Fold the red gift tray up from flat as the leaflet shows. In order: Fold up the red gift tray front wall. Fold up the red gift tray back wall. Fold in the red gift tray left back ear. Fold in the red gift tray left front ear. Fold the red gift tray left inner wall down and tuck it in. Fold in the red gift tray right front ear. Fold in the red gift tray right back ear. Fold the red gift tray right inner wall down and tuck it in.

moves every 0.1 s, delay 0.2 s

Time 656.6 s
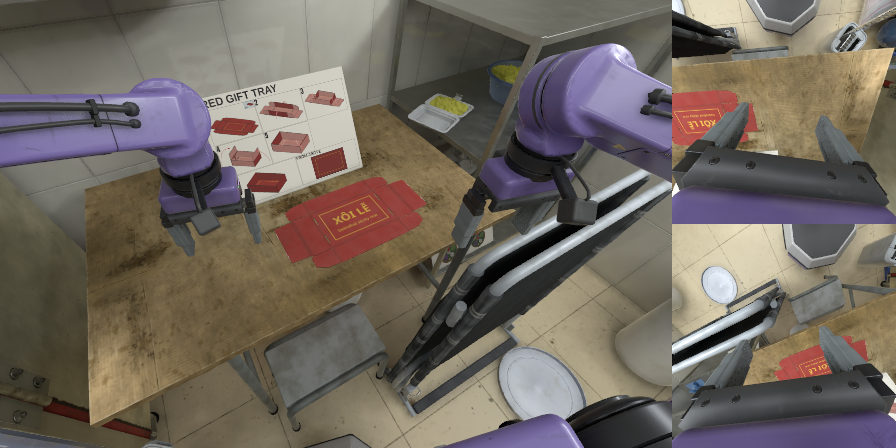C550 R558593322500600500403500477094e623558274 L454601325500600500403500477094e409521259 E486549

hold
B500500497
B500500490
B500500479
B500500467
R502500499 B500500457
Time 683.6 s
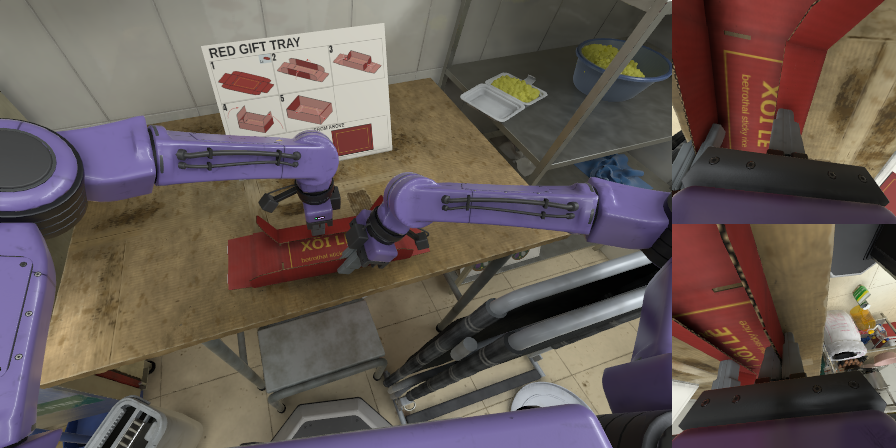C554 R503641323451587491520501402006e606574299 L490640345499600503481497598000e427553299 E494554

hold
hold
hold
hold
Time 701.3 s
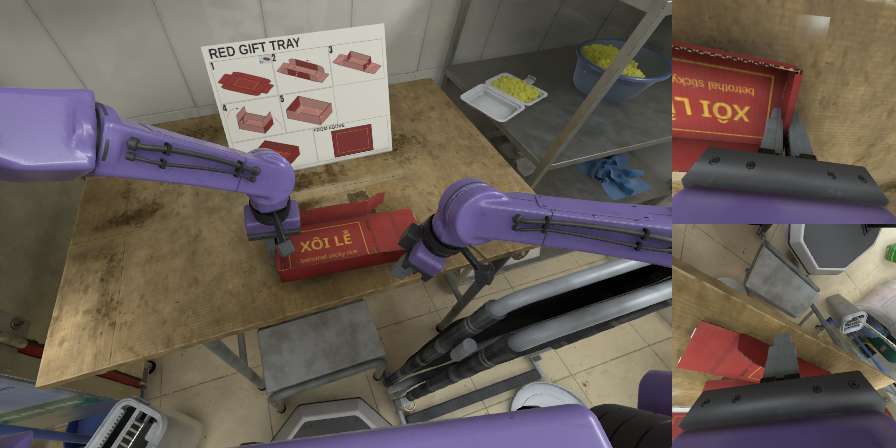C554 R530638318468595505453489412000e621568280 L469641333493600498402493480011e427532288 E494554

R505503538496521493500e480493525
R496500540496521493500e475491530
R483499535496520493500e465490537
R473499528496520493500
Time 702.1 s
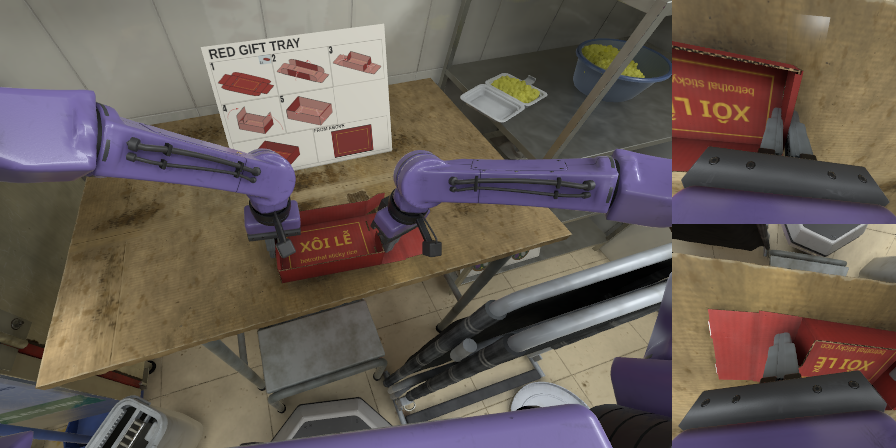C554 R524643337488599505415492448000e605563298 L469641333493600498402493480011e427532288 E494554

R482499482496521494500e474489511
R491498490496520494500e478490508
R496489508497514496500e485490504
R497477524e489490502
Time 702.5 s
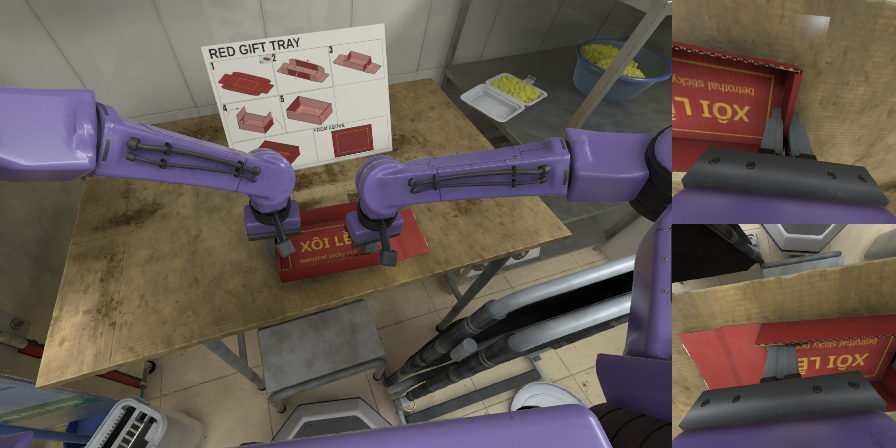C554 R515642331497600502404497471000e592558305 L469641333493600498402493480011e427532288 E494554

R497467537500502499500e490490501
R498462544e488491502
R499466552e484496505
R499475559500500500500e478502509
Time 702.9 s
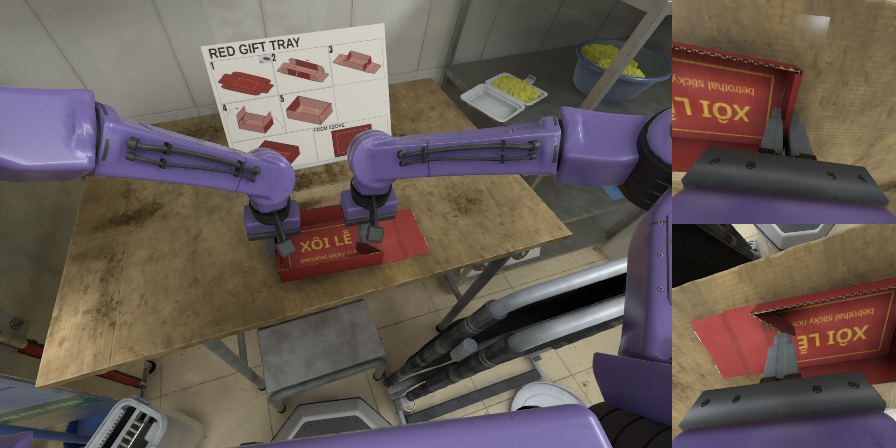C554 R514634340500600500402500480000e587554306 L469641333493600499402493480011e427532288 E494554

R501490563e473510512
R503503561e471517513
R506521548e477522511
R508534532e487525508
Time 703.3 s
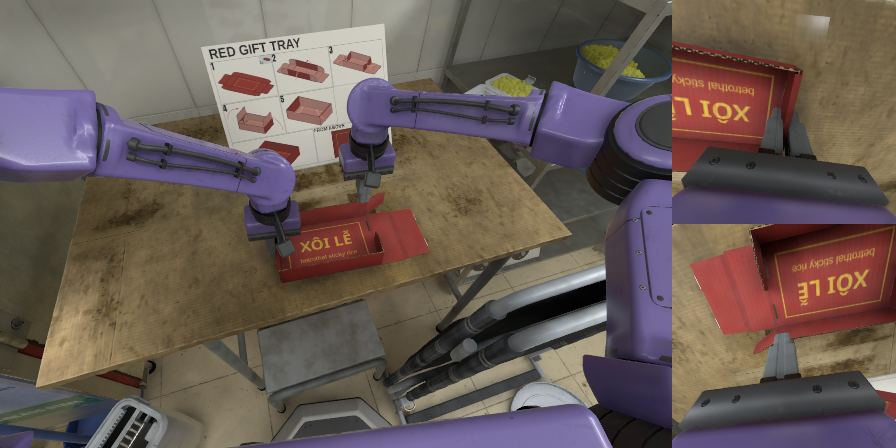C554 R514627360500600500402500480000e580554309 L469641333493600499402493480011e427532288 E494554

R511540517e497524505
R513538506
R521527493
R529514481
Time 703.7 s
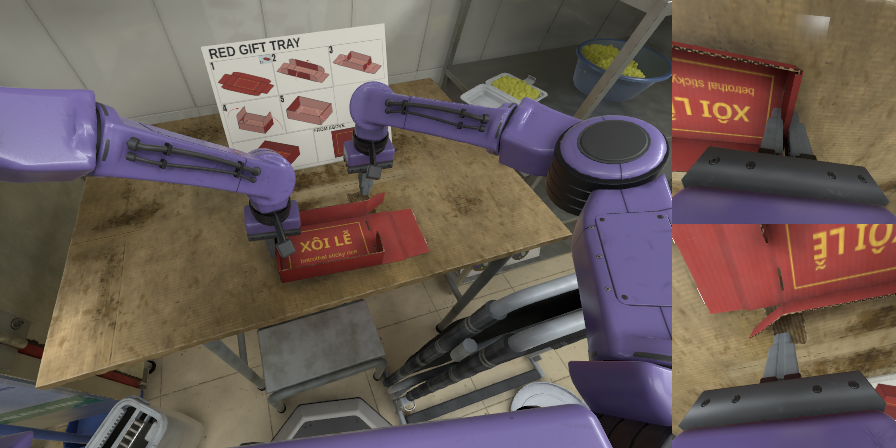C554 R517637371500600500402500480000e574562312 L469641333493600499402493480011e427532288 E494554

R528504470
R521501463e538491485
R506501459e527492488
R493501459e515493492
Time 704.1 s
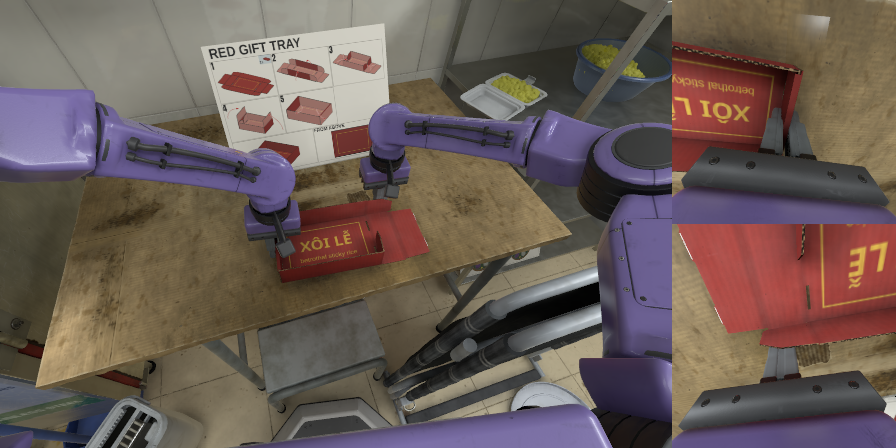C554 R525642364500600501402500480000e583563310 L469641333493600499402493480011e427532288 E494554

R478500466e498492499
R468500476e485495505
R462500492e474499510
R462500504
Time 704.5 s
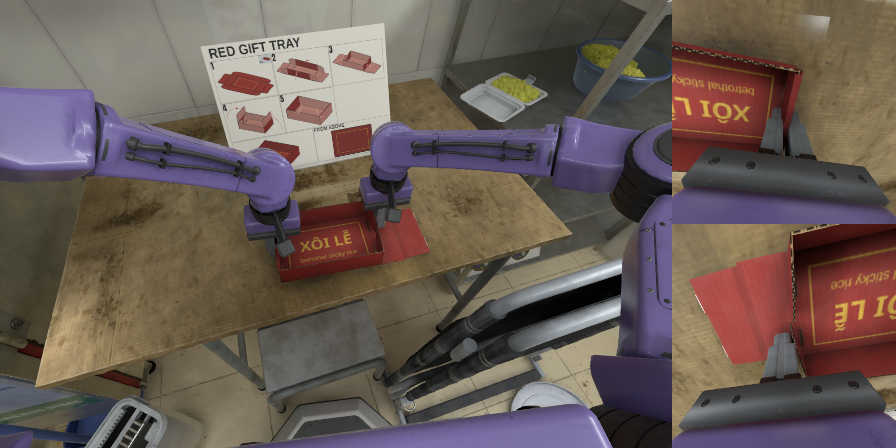C554 R522642351500600501402500480000e589560307 L469641333493600499402493480011e427532288 E494554

R473500508
R486500506
R496500502
hold
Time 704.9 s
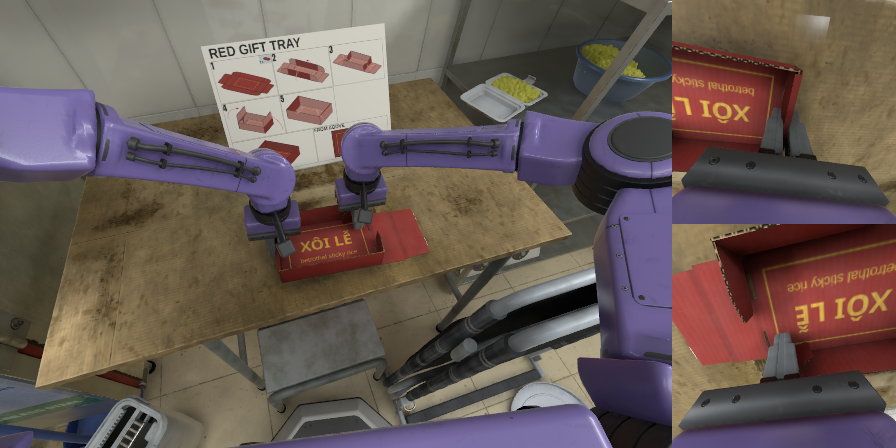C554 R511642352500600500402500480000e580560310 L469641333493600499402493480011e428532288 E494554

hold
R503483487
R507467476499500501510
R517455476499500503508e532477483
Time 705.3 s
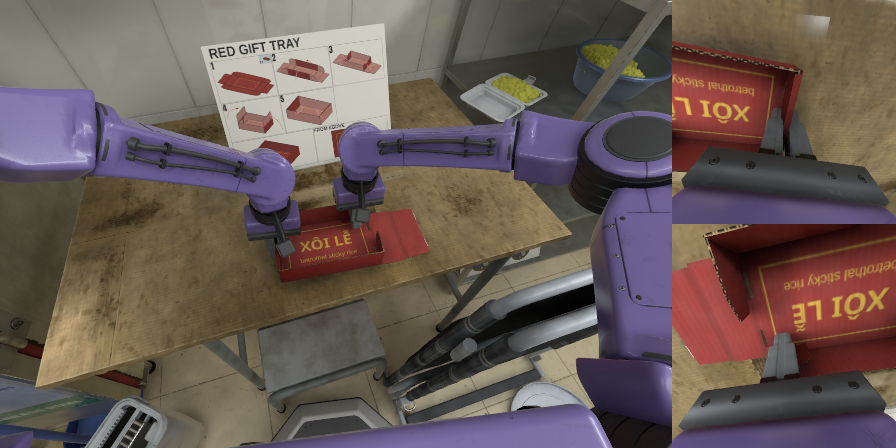C554 R511642352500600500402500480000e579560311 L469641333493600499402493480011e427532288 E494554

R528457485498500505509e540485479
R542469496498500508500e551499475
R552483503497500512525e557511470
R558494507496500514500e558519466
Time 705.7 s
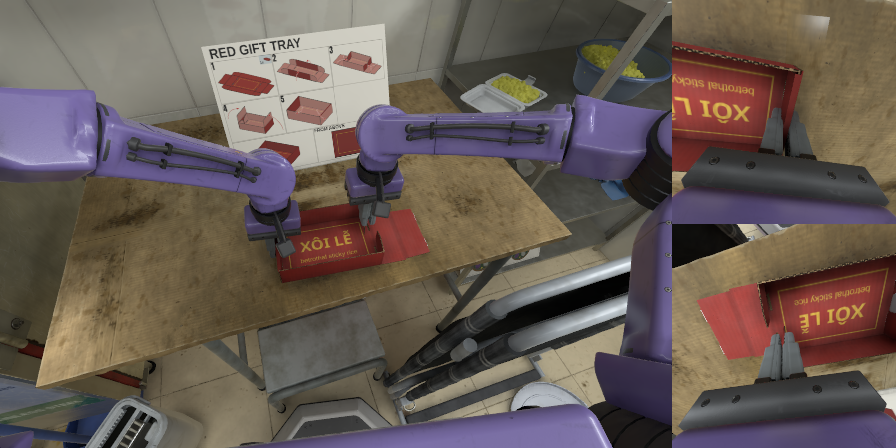C554 R517628345496600500402496480018e588553306 L469641333493600499402493480011e428532288 E494554

R560501508496500515508e552525465
R559508509496500515500
R558515510496500516507
R557519511496500516500
